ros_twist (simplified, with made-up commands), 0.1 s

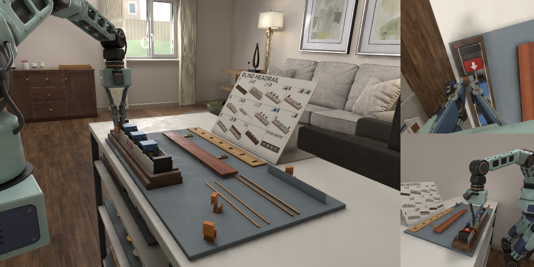R 454 487 106, -1 -8 -100, 99 -17 0, 9. Base. Camera 41 -501 371, 60 75 -28, 79 -62 2

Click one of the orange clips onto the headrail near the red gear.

twist: {linear: {x: -0.005, y: 0.008, z: -0.031}, angular: {x: 0.00, y: 0.00, z: 0.00}}
gripper: {position: 0.000}
cmd_vel: {linear: {x: 0.000, y: 0.000}, angular: {z: 0.00}}
